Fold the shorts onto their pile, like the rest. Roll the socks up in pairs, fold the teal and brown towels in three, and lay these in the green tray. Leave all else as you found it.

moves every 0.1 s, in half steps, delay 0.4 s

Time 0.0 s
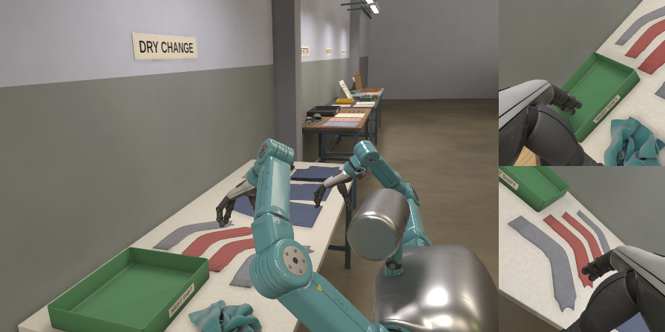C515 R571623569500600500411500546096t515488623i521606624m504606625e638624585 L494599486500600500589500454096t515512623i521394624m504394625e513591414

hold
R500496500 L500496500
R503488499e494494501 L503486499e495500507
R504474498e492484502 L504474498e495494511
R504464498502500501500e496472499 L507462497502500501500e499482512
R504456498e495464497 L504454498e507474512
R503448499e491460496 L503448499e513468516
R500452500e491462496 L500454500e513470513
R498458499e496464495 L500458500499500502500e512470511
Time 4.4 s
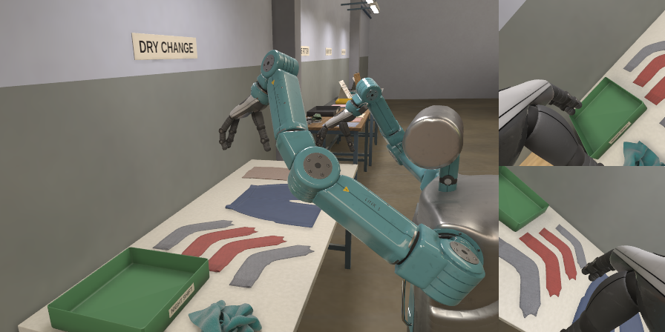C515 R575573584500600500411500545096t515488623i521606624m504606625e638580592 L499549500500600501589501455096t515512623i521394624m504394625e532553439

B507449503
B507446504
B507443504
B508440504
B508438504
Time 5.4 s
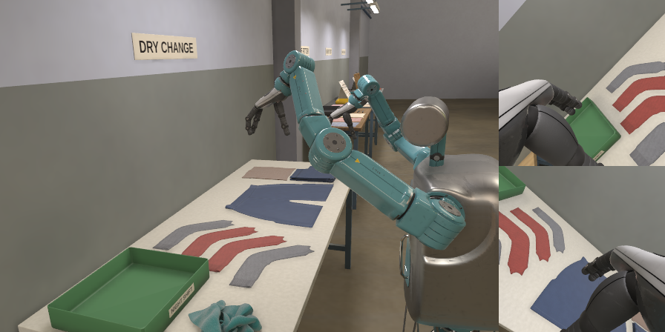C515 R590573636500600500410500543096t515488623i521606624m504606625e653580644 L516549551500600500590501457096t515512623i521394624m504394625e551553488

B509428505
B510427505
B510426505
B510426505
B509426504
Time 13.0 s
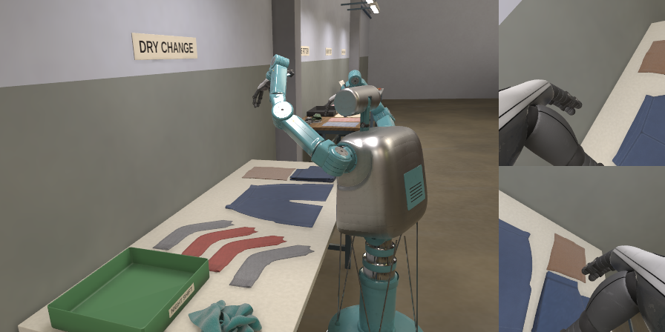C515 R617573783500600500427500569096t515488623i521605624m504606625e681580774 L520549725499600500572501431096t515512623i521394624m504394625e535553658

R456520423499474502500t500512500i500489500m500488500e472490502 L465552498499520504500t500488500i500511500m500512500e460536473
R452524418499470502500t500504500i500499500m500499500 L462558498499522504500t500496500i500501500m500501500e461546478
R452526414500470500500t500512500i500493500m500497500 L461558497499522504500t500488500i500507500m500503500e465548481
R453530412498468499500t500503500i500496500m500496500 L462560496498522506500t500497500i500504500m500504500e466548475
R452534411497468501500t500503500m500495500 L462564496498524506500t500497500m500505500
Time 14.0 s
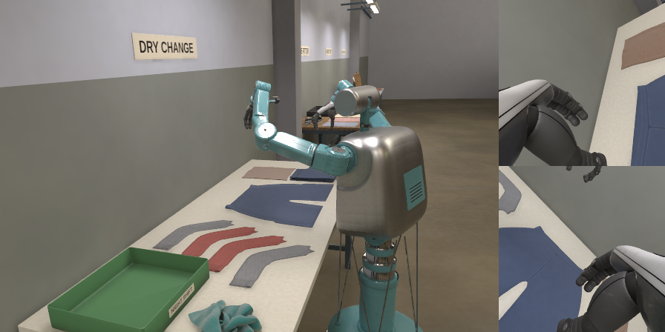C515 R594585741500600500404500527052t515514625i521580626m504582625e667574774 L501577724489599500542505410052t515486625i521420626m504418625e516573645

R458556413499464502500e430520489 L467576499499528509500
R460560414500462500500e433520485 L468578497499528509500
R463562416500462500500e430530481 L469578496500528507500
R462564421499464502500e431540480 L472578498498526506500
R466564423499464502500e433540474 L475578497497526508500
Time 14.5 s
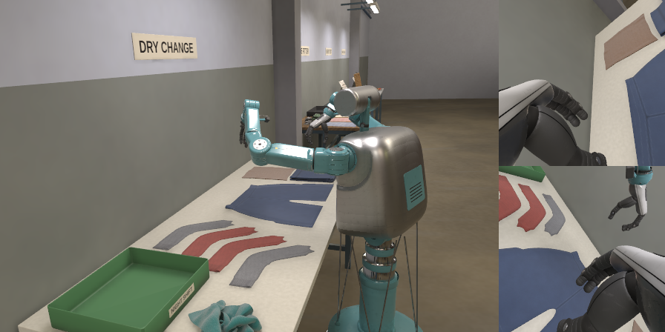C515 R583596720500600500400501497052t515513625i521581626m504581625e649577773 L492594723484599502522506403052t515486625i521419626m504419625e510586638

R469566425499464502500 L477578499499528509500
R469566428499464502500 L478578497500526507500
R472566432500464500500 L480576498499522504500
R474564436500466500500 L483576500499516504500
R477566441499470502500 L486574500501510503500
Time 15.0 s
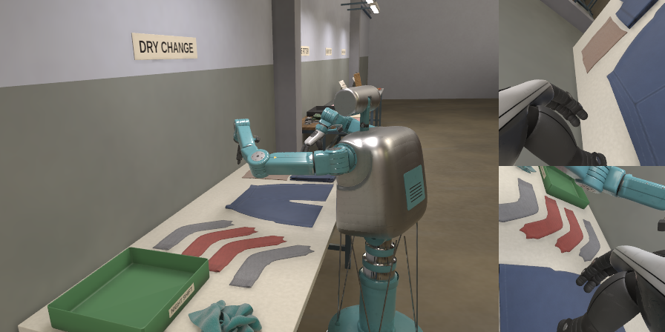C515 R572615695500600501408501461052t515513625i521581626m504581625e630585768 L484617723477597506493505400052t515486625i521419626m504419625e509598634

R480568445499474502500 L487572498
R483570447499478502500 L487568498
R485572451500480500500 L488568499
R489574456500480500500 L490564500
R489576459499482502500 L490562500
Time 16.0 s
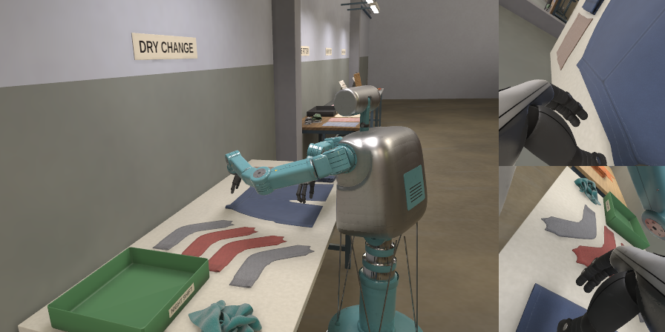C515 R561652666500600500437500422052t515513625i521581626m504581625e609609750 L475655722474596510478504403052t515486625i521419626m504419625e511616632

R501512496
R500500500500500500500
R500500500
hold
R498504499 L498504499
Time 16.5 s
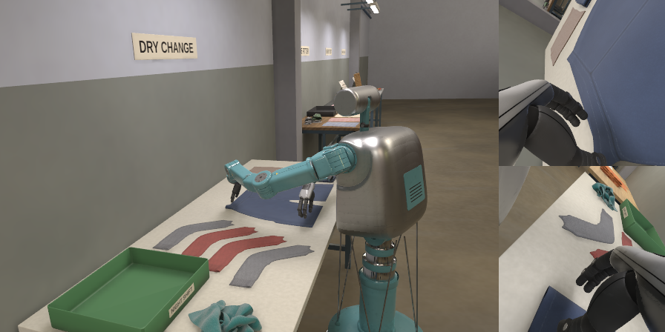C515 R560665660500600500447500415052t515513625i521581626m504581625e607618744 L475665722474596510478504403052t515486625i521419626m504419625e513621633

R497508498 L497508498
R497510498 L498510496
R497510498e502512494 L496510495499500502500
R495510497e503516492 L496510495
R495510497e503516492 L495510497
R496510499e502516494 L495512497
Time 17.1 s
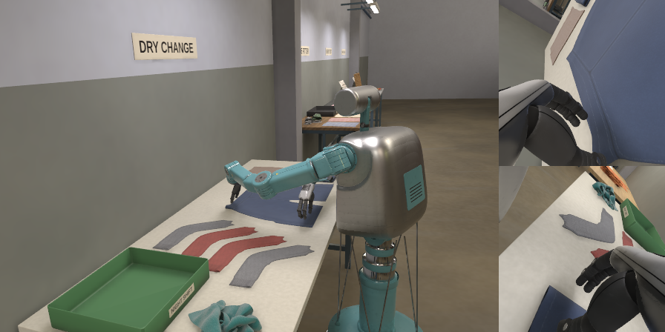C515 R560666659500600500446500416052t515513625i521581626m504581625e607618743 L474666722474596510478504403052t515486625i521419626m504419625e514621633

R496510499e503518492 L497512498
R497510498e503518492 L498512496
R497512498e503514492 L498510496
R497512498 L497510498
R497510498 L498510499
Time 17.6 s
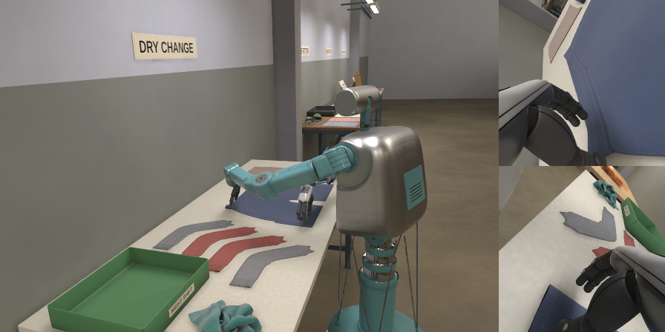C515 R559669659500600500446500416052t515513625i521581626m504581625e607622742 L473669721474596509477503403052t515486625i521419626m504419625e514622633

R498512499 L498512499
R500512500 L498512499
R500512500 L500510500
R500510500 L500510500
R500508500 L500510500
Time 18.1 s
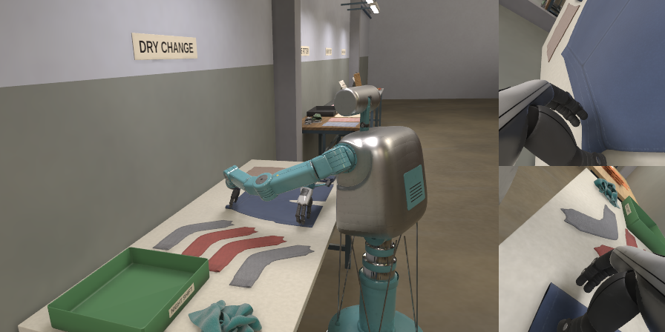C515 R558672658500600500446500416052t515513625i521581626m504581625e608625740 L473672720474596509477503403052t515486625i521419626m504419625e514623633

R500508500 L500510500
R499510502 L498508499
R500510500e506516495 L500508500
R500510500e507522493 L500510500
R500508500e507522493 L500510500
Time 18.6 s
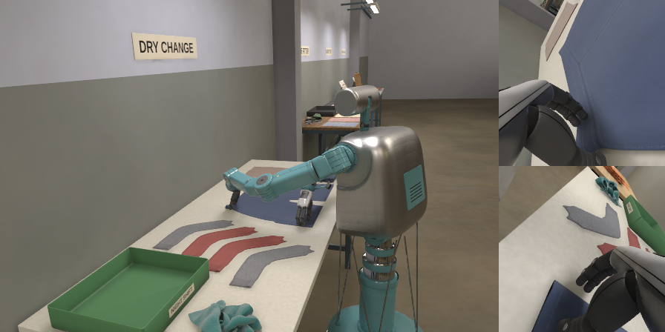C515 R558674658500600500446500416052t515513625i521581626m504581625e608626740 L472674720474596509477503403052t515486625i521419626m504419625e515624633

R500510500501502498500e506516495 L500510500
R500510500 L500512500
R500500500500500500500 L500500500
hold
hold
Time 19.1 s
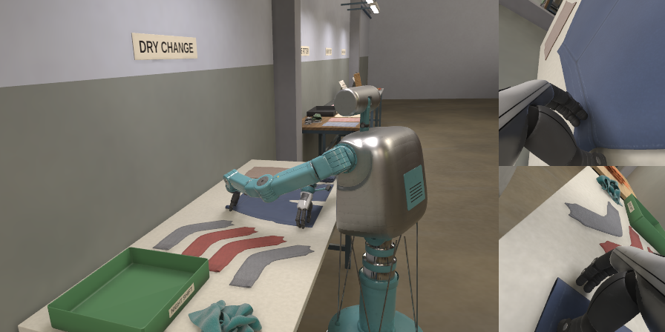C515 R558677658500600500446500416052t515513624i521581626m504581625e610630739 L472676720474596510478504403052t515486625i521420626m504419625e515625634

hold
hold
L500502500
hold
R499502502
R499504502 L500504500i501500500
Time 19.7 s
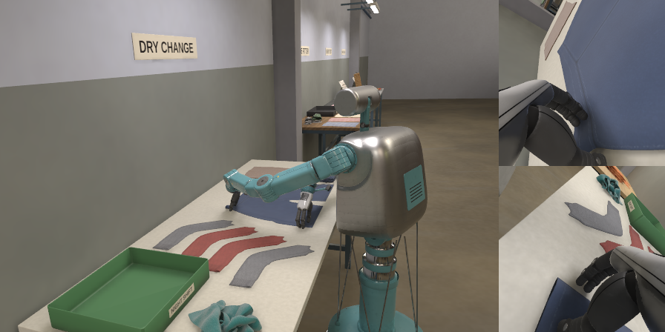C515 R558677658500600500446500416052t515513624i521581626m504581625e610631738 L472676720474596510478504403052t515487624i521420626m504419625e515625634

R500506500 L500506500i501500499
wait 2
Rt501500500 L498506499
hold
Li501500501
hold
L500506500
Rt501503500i500497500m500497500 Lt500497500i500503501m500503500
Rt500505500i500495500m500495500 Lt500495500i500505500m500505500
Ri500495500m500495500 Lm500505500
Ri500494500m500495500 Lt500496500i500506500m500505500
Rt500505500i500494500m500495500 Lt500496500m500505500
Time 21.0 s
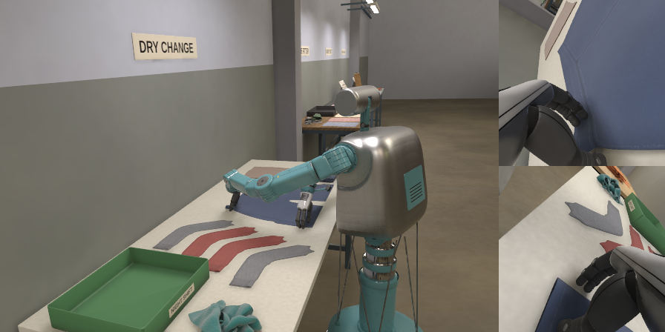C515 R558677658500600501446501416053t515513624i521581626m504581625e610631738 L472676720474596510478504403052t515487624i522420625m504419625e516625634

Ri500494500m500495500 Lt500496500i500505500m500505500
Rt501505500i500494500m500495500 Lt500496500i500506500m500505500
Rt501505500i500494500m500495500 Lt500496500i500506500m500505500
Rt501505500i500494500m500495500 Lt500496500i500507500m500505500
Rt501506500i500494500m500495500 Lt500495500i500507500m500505500
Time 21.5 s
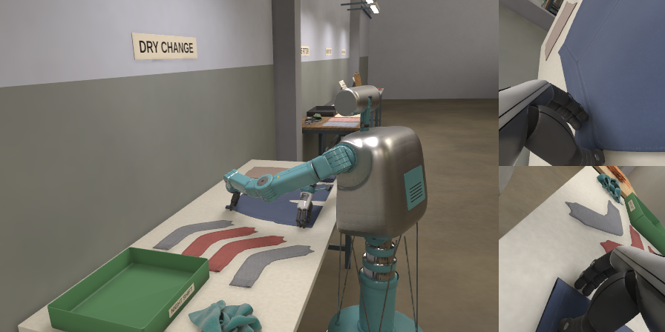C515 R558677658500600501446501416043t515515624i521573626m504573625e610631738 L472676721474596510478504403041t515481625i521423626m504427625e516625634

Ri500494500m500495500 Lt500495500i500508499m500505500
Rt500506500i500493500m500494500 Lt499495500i500504499m500505500
Rt500507500i500493500m500494500 Lt499495500i500502499m500505500
Rt500507500i500493500m500494500 Lt499495500m500506500
Rt501508499i500493499m500494499 L497508498t500494500m500506500
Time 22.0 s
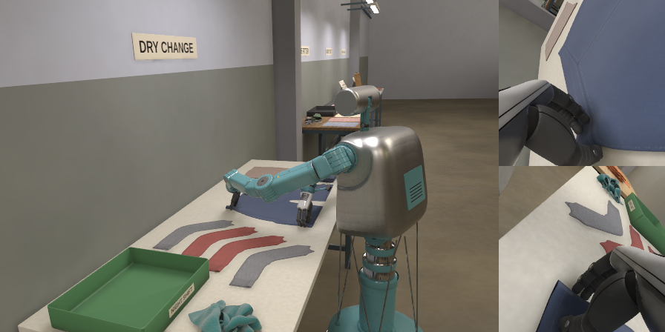C515 R558677658500600501446501416033t515517625i521565626m504567626e610631738 L473676721474596510477504403030t516476625i521427626m504434625e516625634

Rt501503500i500492499m500494500 Lt500494499i501500500m500507499
R499506502i500493499m500494500 Lt500493499m500507499
Ri500494499m500495500 Lt500494499i500499500m500507498
Rm500494500 Lt500495500m500503499
Rt501502499m500494499 Lt500496500
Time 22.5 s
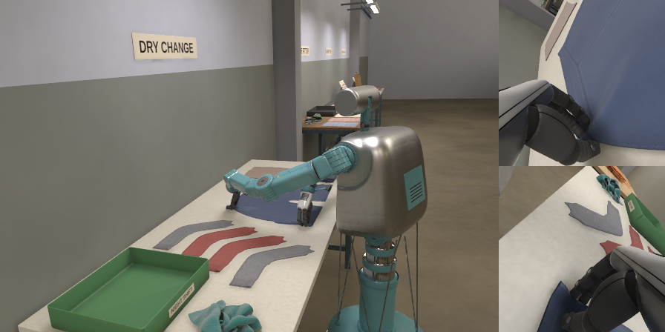C515 R558677658500600500446500416019t514522625i521554626m504557626e610631738 L472676721474596510477504403019t515469625i521431625m504441626e516625634

Rt501517497i499493497m500497498 Lt500496500m500501499
Rt503528493i498486494m500495496 Lt500495500
Rt504534488i497482491m501494495 Lt499494499
Rt505529489m501493496 Lt499493499
R500506500i499484491m501492496 Lt499493499
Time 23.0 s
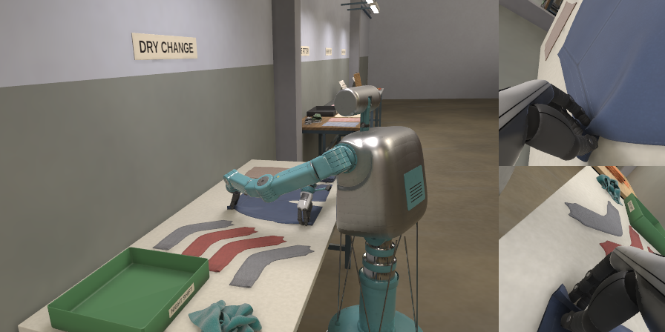C515 R558677658500600500446500416012t514522625i522549625m504550626e610631738 L472676721474596510477504403010t516463625i521431625m504445626e516625634

Rt505529489 Li500498500
Rm500491496 Lt500496499
R500508500 L498506499t501489495i500506499m500506497
Lt502479490i500513497m501510495
Lt503472485i500517495m501512494
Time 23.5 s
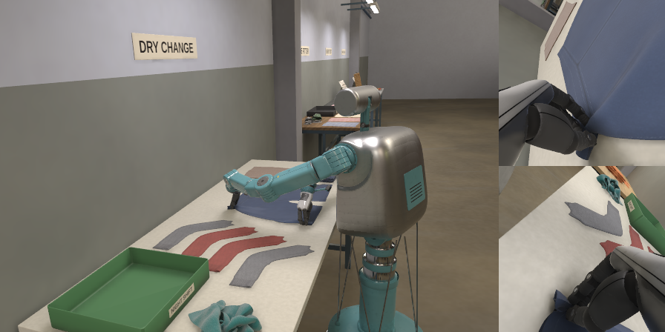C515 R558677658500600500446500416000t513531624i521544624m505548624e610631738 L472676721474596510477504403007t515459625i521431625m504444626e516625634

Lt502475487i500514496
hold
R502506501 L498508499
hold
R500508500
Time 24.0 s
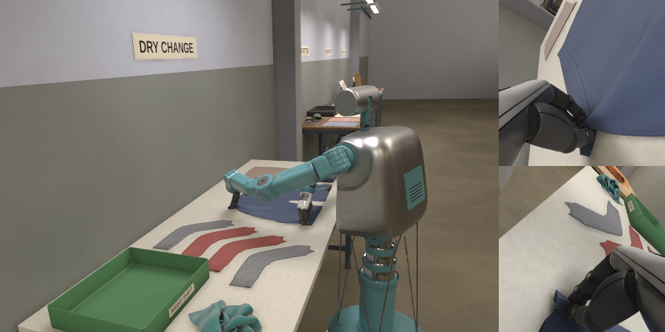C515 R558677658500600500446500416000t513532624i520545624m508548625e610631738 L472676721474596510477504403000t517453623i521436624m504444626e516625634

hold
L498506496
hold
hold
R502506501 L498508499
hold
hold
R500508500
hold
L498506499
hold
hold
R500506500
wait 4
R501492503 L498502499
R503476507 L498494499498498499500
R502462508 L500488500
R502454511 L500482500
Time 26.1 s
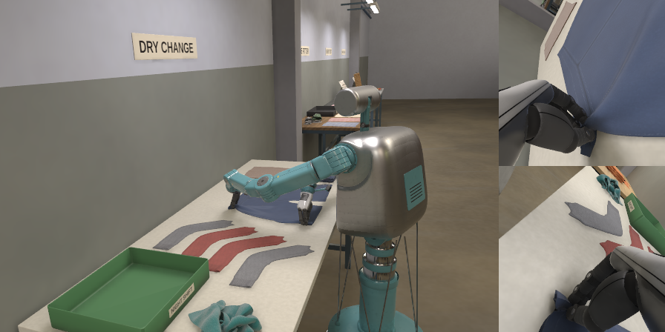C515 R558677658500600500446500416000t513532624i520545624m508548625e610631738 L472676721474596510477504403000t517453623i521436624m504444626e516625634

R503450514498500499500 L502480501
R503448517 L501478503
R505448521 L502478504
R507446525 L504476505
R510446528 L503476507
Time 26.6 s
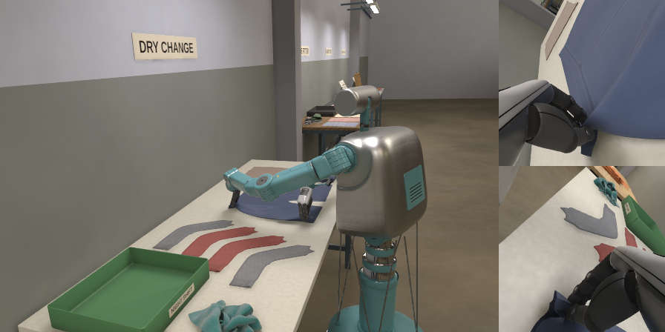C515 R558671659500600500446500416000t513532624i520545624m508548625e610628740 L473675721474596509478503402000t517453623i521437624m504444626e515624633

R509444533 L503476507
R510446538 L504476508
R513448541 L506476509
R514454543 L507478512
R514458546 L507478512
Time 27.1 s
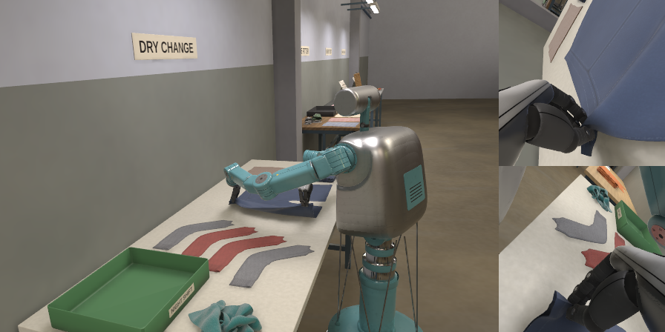C515 R560656666500600499446500416000t513532624i520545624m508548625e610621746 L473668722474596509478503402000t518453623i521437624m504444626e514622633

R514460546 L505480513
R514464546 L505480513
R514468546 L507480515
R515472545 L508482513
R514476543 L508484513
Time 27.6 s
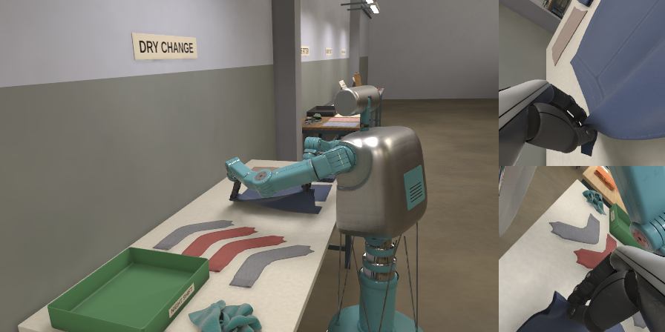C515 R563642677500600499446500416000t513532624i520545624m508548625e615614754 L475662724474596509478503402000t518453623i521437624m504444626e514620635

R512478542 L505486513
R513482538 L504488512
R512486532 L505490511
R508492520
L502498501
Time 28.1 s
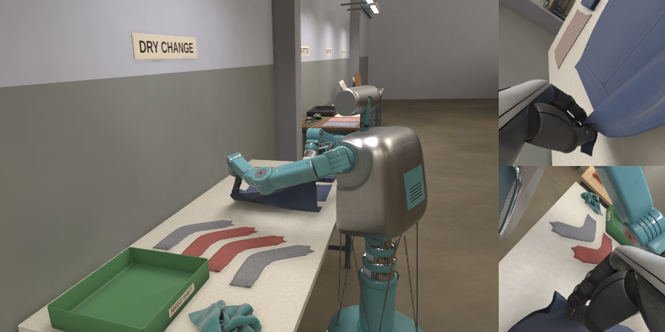C515 R567635688500600499446500416000t513532624i520545624m508548625e622610762 L476657727474596509478503402000t518452623i521437624m504444626e514617638

hold
hold
hold
hold
hold
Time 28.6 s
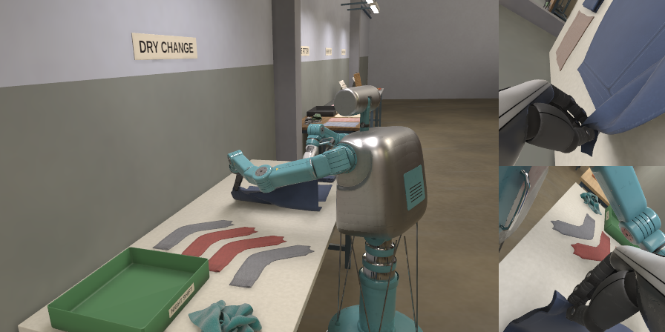C515 R570631696500600499446500416000t513532624i520545624m508548625e627609765 L478655730474596509478503402000t518452623i521437624m504444626e514616640

hold
hold
hold
hold
hold
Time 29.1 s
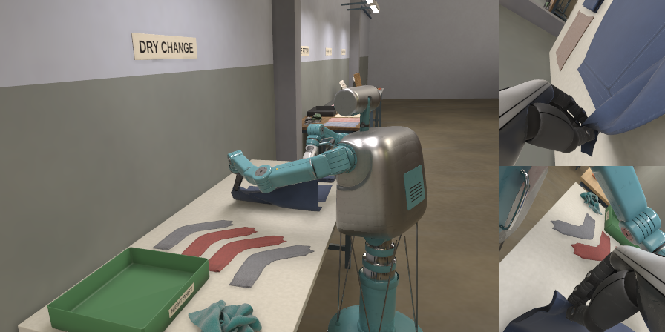C515 R570631696500600500446500416000t513532624i520545624m508548625e627609765 L478655730474596509478503402000t518452623i521437624m504444626e514616640

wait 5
B501497500
B505488500
B511475500
R501500506 B516464500
B519455500
B522448500
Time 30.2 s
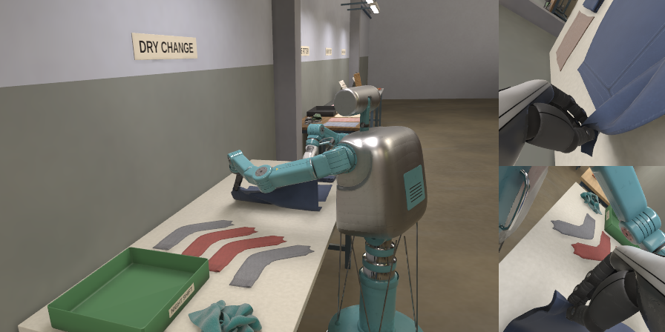C515 R570631696500600500446500416000t513532624i520545624m508548625e627609765 L478655730474596509478504402000t518452623i521437624m504444626e514616640

B524444500
B524443500
L499500502 B523445500
B522449500
B519456500
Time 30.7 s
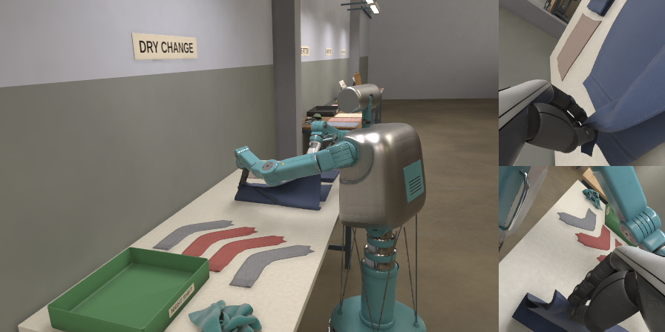C515 R579631720500600500446500416000t513532624i520545624m508548625e635609786 L487655754474596509478503402000t518452623i521437624m504444626e522616661

B515465500
B510476500
B505488500
hold
hold
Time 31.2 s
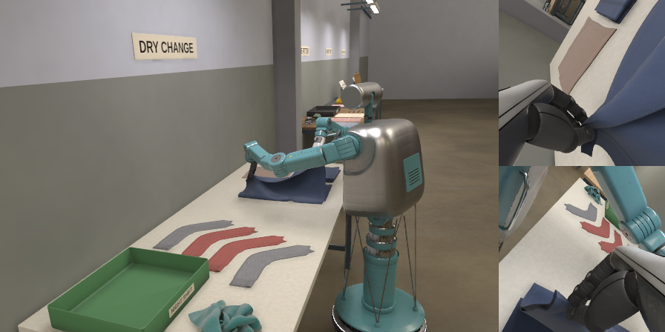C515 R589631749500600499446500416000t513532624i520545624m508548625e646609815 L497655783474596509478503402000t518452623i521437624m504444626e533616690

hold
hold
hold
hold
hold
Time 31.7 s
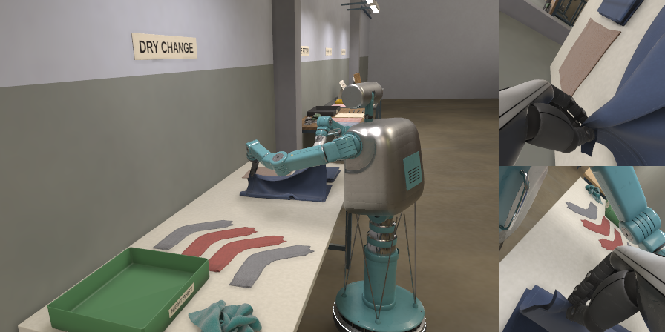C515 R591631752500600500446500416000t513532624i520545624m508548625e648609822 L499655787474596509478503402000t518452623i521437624m504444626e535616697

hold
hold
hold
hold
R505506513 L502504504
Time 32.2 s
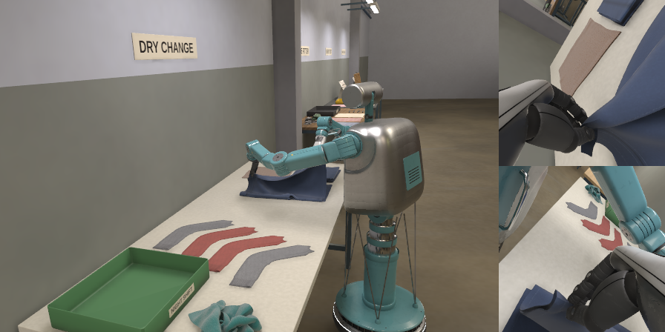C515 R591631753500600500446500416000t513532624i520545624m508548625e648609822 L499655787474596509478503402000t518452623i521437624m504444626e535616697

R511512527 L503508509
R516516537 L504510512
R516518540 L504510512
R518522541 L504512512
R518524544 L505514513
R519528547 L505516513
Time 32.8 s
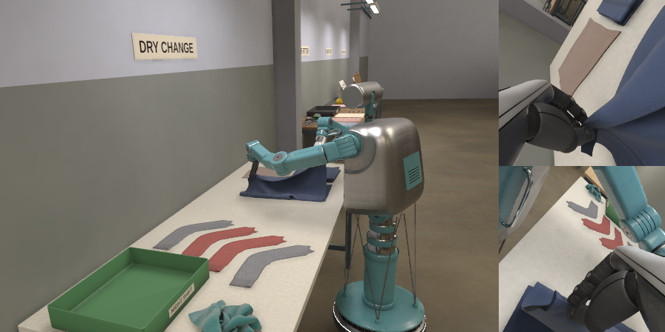C515 R592632755500600500446500416000t513532624i520545624m508548625e651610823 L499656788474596509478503402000t518452623i521437624m504444626e536616698

R519532547 L504516515
R520534545 L503518514
R520536545503500499500 L504518512
R518542544 L504520512
R518546544 L504520512
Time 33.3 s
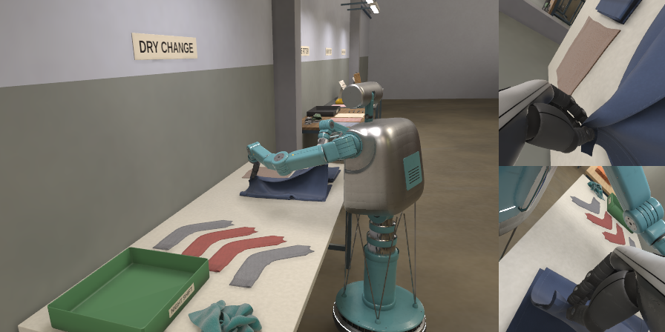C515 R596637766500600499446500416000t513532624i520545624m508548625e662614827 L500659791474596509478503402000t518452623i521437624m504444626e538617701

R519548542 L504520512
R517548539 L502520511
R514550536 L503520509
R513550533500500500500 L503518509
R512548528 L502518508
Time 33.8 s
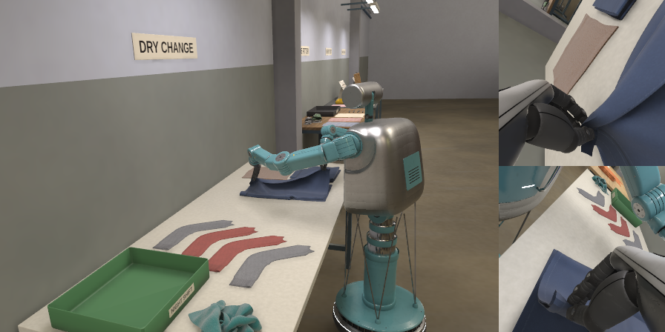C515 R602649779500600500446500416000t513532624i520545624m508548625e675619829 L501664795474596509478503402000t518452623i521437624m504444626e540618705

R510548524 L502518508
R508546520 L500518507
R508544517 L501516506
R507540515 L501514506
R505534511 L501514503
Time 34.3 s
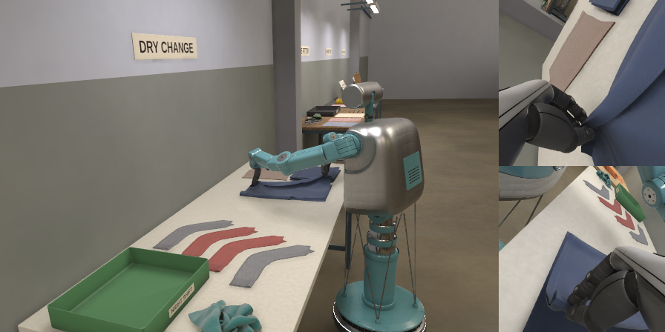C515 R606662788500600500446500416000t513532624i520545624m508548625e684623828 L502669797474596509478503402000t518452623i521437624m504444626e543619709

R502520504 L501508503
hold
R500500500
hold
R501500503t505527490i498484492 Lt501478489
